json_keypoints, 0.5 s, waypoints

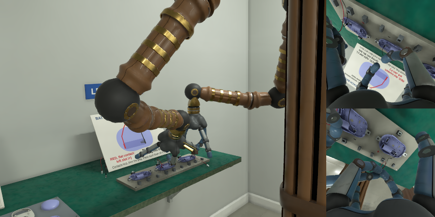R 492 -74 935, 1 0 -100, -27 -96 0, 0, tips 0 -8 163, 123 0 173, 0 8 163, -124 0 173. L 548 56 927, 64 -32 -70, -63 31 -72, 12, tips 0 16 163, 147 0 157, 0 -16 163, -146 0 158. Base. Camera -320 846 1302, 74 -66 -13, -67 -74 -4
{"right": {"points": [491.3, -73.7, 1054.9, 494.7, -64.3, 934.9, 489.2, -83.5, 934.9], "thumb": [0.0, -7.8, 163.3], "index": [123.3, -0.1, 173.1], "middle": [0.5, 8.0, 163.2], "ring": [-123.6, -0.2, 173.0]}, "left": {"points": [471.5, 94.4, 1011.0, 538.0, 60.7, 915.5, 558.3, 50.6, 938.8], "thumb": [0.0, 15.9, 163.1], "index": [147.0, -0.4, 156.6], "middle": [0.2, -16.2, 162.7], "ring": [-146.0, 0.0, 157.7]}, "base": [0.0, 0.0, 0.000]}

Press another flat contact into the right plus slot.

{"right": {"points": [491.1, -73.3, 1055.2, 494.4, -63.9, 935.2, 489.0, -83.1, 935.2], "thumb": [0.0, -4.7, 160.8], "index": [121.8, 0.0, 173.8], "middle": [0.4, 3.2, 160.0], "ring": [-122.5, -0.2, 174.4]}, "left": {"points": [479.3, 92.5, 997.3, 545.9, 59.1, 901.8, 566.1, 49.0, 925.0], "thumb": [0.0, 15.8, 163.1], "index": [145.6, -0.2, 158.2], "middle": [0.2, -16.1, 162.8], "ring": [-146.1, 0.0, 157.8]}, "base": [0.1, 0.0, 0.000]}
